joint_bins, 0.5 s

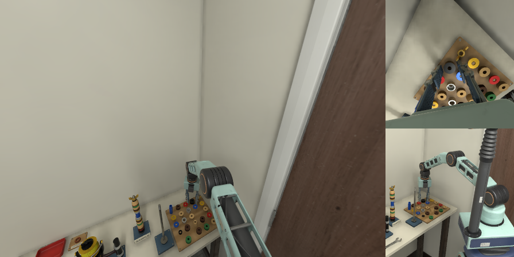R joints -26 72 2 53 -3 54 25, 618 300 22, 1 0 -100, 7 -100 0, 44. Torso joints 393. Base. Camera 10 156 800, 90 21 -38, 22 -97 0

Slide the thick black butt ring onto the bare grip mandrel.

128 128 128 128 128 128 128 51 128 128 128 128
